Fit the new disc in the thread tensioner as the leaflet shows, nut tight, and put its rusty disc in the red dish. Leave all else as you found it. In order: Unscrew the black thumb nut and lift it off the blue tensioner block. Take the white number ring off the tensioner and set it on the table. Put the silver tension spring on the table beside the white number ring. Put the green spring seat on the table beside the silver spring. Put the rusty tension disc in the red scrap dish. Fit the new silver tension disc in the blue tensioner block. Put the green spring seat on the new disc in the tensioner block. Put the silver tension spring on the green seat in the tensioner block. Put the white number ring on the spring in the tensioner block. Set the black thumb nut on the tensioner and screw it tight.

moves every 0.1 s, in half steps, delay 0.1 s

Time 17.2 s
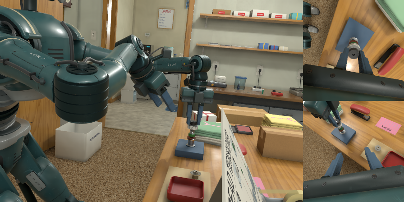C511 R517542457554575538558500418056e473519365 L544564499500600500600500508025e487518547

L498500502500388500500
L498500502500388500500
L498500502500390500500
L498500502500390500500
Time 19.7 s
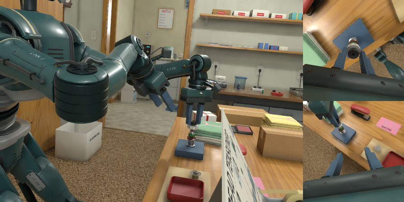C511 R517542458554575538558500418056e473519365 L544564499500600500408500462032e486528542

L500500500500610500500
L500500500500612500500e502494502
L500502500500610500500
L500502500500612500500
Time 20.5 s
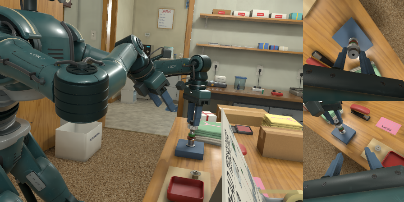C511 R517542458554575538558500418056e473519365 L544564499500600501468499595032e487523545

L500500500498612500500
L500500500500610500500
L500500500500610500500
L500500500500612500500
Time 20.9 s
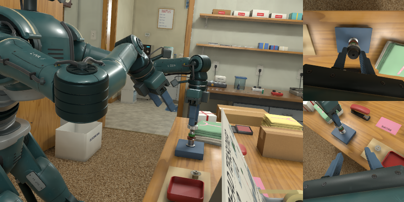C511 R517542458554575538558500418056e473519365 L544564499500600501548499588032e487520546

L500500502500610500500
L500500500500610500500
L500500500500612500500
L500500500500612500500
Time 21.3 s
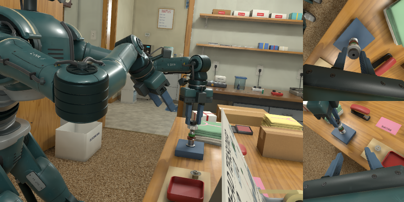C511 R517542458554575538558500418056e473519365 L544564499500600500597500525032e487518547

L498500500500612502500
L500500500500612502500
L500500500500610500500
L500500498500610500500
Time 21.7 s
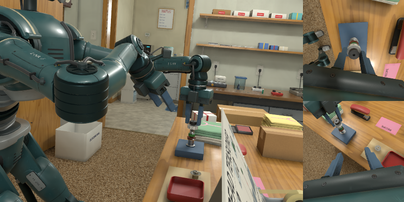C511 R517542458554575538558500418056e473519365 L544564499500600500589500455032e487516547

L500500500500610500500
L500500500500612500500e500502500
L500500500500612500500
L500500500500610500500
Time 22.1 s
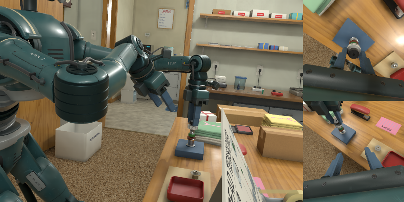C511 R517542458554575538558500418056e473519365 L544564499500600500527500404032e487515547

L500500500500604500500
L500500500500564500500
L500500500500524500500
hold
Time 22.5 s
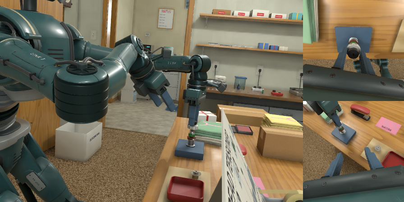C511 R517542458554575538558500418056e473519365 L544564499500600500461500408032e487514548

L500500500500500500479
hold
hold
L500498500
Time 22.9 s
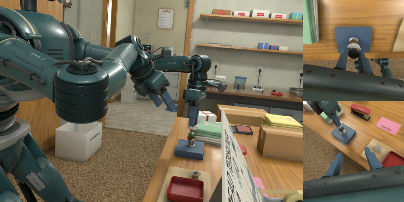C511 R517542458554575538558500418056e473519365 L544564499500600500459500409026e487514548

L500498500500492500500
L500498500500454500500
L500498500500414500500
L500498500500394500500
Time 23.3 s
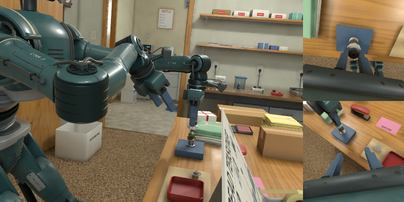C511 R517542458554575538558500418056e473519365 L544564499500600500472500404025e487514548

L500498500500390500500
L500498500500388500500
L500498500500388500500
L500498502500388500500
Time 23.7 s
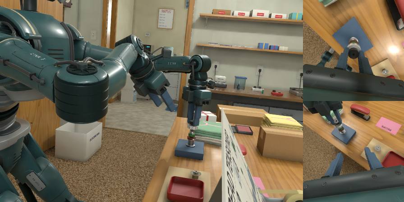C511 R517542458554575538558500418056e473519365 L544564499500600500558500419025e487515547

L500498502500390500500
L500498502500388500500
L500498502500388500500e498512498
L500498502500390500500
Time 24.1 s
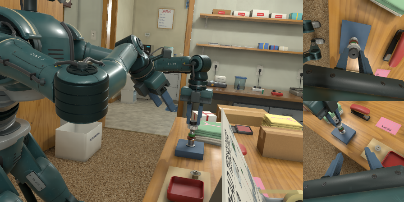C511 R517542457554575538558500418056e473519365 L544564499500600500597500477025e487517547

L500498502500390500500
L498498502500390500500
L498498502500390500500
L498498502500388500500
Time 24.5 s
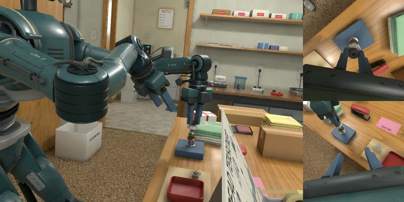C511 R517542458554575538558500418056e473519365 L545564499500600500578500563025e487519546

L498498502500388500500
L498498502500390500500
L498498502500390500500e499514496
L498498500500390500500
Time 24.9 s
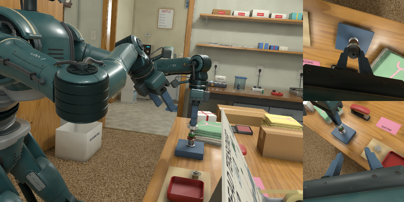C511 R517542458554575538558500418056e473519365 L545564499500600500516500599025e487520546

L498498500500390500500
L498498500500390500500
L498498500500388500500
L498498500500388500500
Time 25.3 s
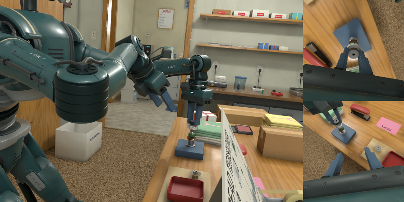C511 R517542458554575538558500418056e473519365 L545564499500600500432500573025e486523545

L498498500500388500500
L498498498500390500500e498518489
L498498498500390500500
L500498498500390500500
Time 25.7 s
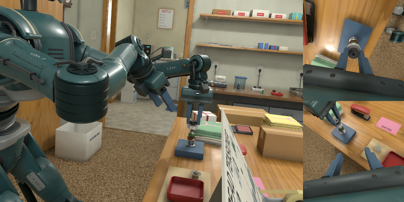C511 R517542458554575538558500418056e473519365 L544564499500600500400500510025e486526543

L500498498500396500500
L500498498500434500500
L500498498500476500510
L500498498500496500508
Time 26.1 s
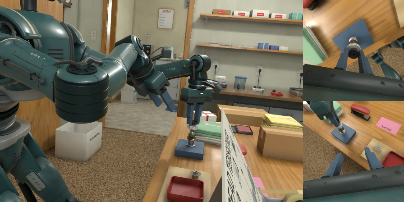C511 R517542458554575538558500418056e473519365 L544564499500600500417500444025e486529542

hold
hold
hold
hold
L500500500500546500500
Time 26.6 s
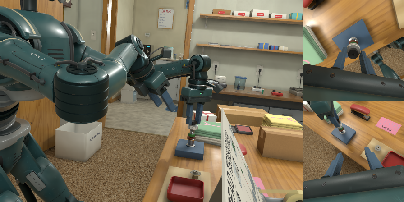C511 R517542458554575538558500418056e473519365 L544564499500600500418500443033e486528542

L500500500500592500500
L500500502500610500500
L500500500500612500500
L500500500500612500500
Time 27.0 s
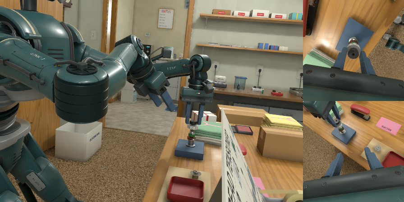C511 R517542458554575538558500418056e473519365 L544564499500600500400500503033e486526543

L500500500500610500500
L500500500500610500500
L500500500500610500500
L500500500500610500500
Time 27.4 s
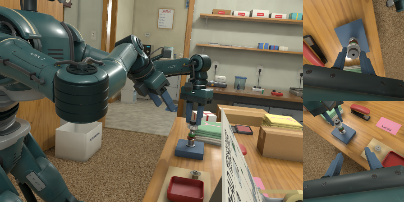C511 R517542458554575538558500418056e473519365 L544564499500600500427500568033e487523545

L500500500500610500500
L500500500500612500500
L500500500500612500500
L500500502500610500500e499496504
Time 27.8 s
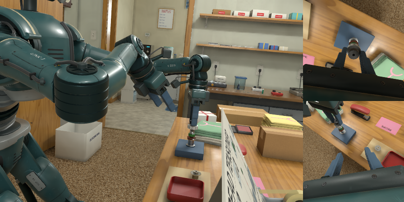C511 R517542458554575538558500418056e473519365 L544564499500600500510500599033e487521546

L500500500500610500500
L500502500500610500500
L500500500500610500500
L500500500500610502500
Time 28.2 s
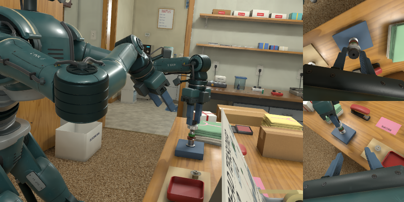C511 R517542458554575538558500418056e473519365 L544564499500600500573499568033e487519546

L500500500500612500500
L500500500500610500500
L498500500500610500500
L500500500500610500500
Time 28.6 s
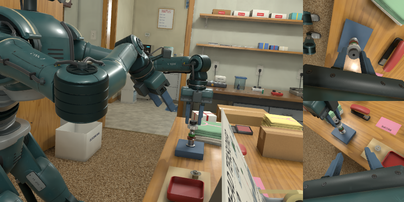C511 R517542458554575538558500418056e473519365 L544564499500600500599500484033e487517547

L500500500500612500500
L500500500500612500500
L500498500500610500500
L500500500500610502500
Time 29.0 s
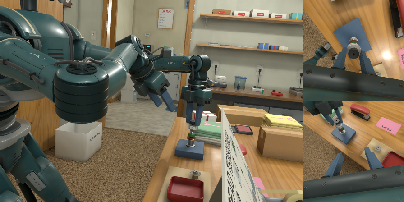C511 R517542458554575538558500418056e473519365 L544564499500600500555500416033e487515548

L500500500500610502500
L500500500500610500500
L500500500500604500500
L500500500500566500500
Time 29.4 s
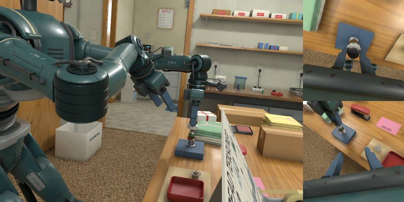C511 R517542458554575538558500418056e473519365 L544564499500600500487500401033e487514548

L500500500500524500500
hold
L500500500500500500479
hold
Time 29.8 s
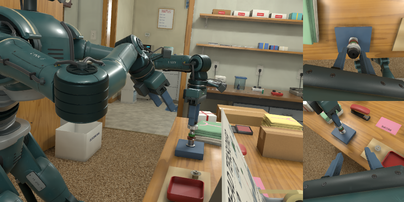C511 R517542458554575538558500418056e473519365 L544564499500600500458500409033e487513548

hold
L500500500
L500500500500492500500
L500500500500454500500
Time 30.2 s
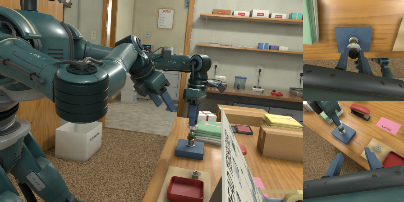C511 R517542458554575538558500418056e473519365 L544564499500600500459500409024e487513548

L500500500500414500500e498512500
L500500500500392500500
L500500500500390500500
L500500500500390500500
